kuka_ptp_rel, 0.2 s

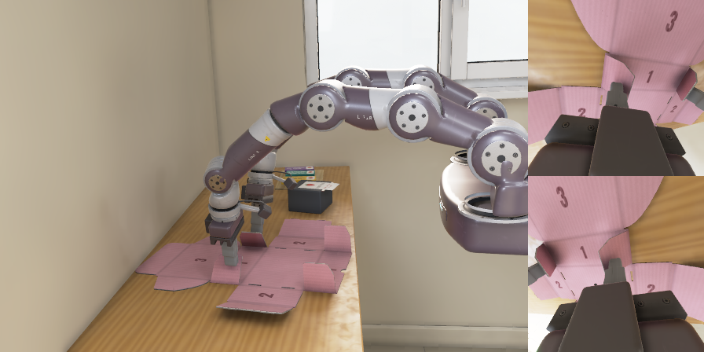R joints -5 60 15 55 19 46 -7, 606 -91 56, 7 24 -97, -2 -97 -25, 0. L joints -4 65 7 57 19 48 -9, 610 100 56, 5 -24 -97, -1 -97 24, 0. Torso joints 750. Base. Camera 186 1190 554, 28 -93 -25, -96 -28 -6

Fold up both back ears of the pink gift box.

R: PTP_REL {A1 -2.70, A2 4.58, A3 -1.69, A4 -3.53, A5 -4.10, A6 0.80, A7 5.61}
L: PTP_REL {A1 -2.83, A2 3.90, A3 -1.02, A4 -3.22, A5 -4.13, A6 0.28, A7 5.34}
